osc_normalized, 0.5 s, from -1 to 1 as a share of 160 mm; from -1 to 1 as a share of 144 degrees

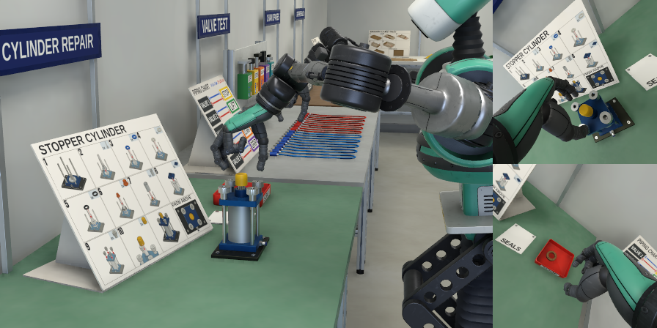R 444 -291 231, 0 0 -100, 100 -1 0, 22, tips 15 22 124, 15 73 126, 7 44 74, -10 40 66, -21 39 59. L 488 105 190, 1 0 -100, -100 0 -1, 60, tips 15 -9 124, 24 -84 125, 6 -84 125, -10 -40 66, -22 -39 60. Base. Camera 178 1563 525, 20 -96 -22, -98 -20 0

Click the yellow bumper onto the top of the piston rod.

[0.000, 0.000, 0.000, 0.000, 0.000, 0.000, 0.55, 0.000, 0.000, 0.000, 0.000, 0.000, 0.000, 0.000, 0.000, 0.000, 0.000, 0.000, 0.000, 0.000, 0.000, 0.000, -0.142, 0.627, 0.164, 0.000, 0.000, 0.000, -0.25, 0.000, 0.000, 0.000, 0.000, 0.000, 0.000, 0.000, 0.000, 0.000, 0.000, 0.000, 0.000, 0.000, 0.000, 0.000, 0.000, 0.000, 0.000]
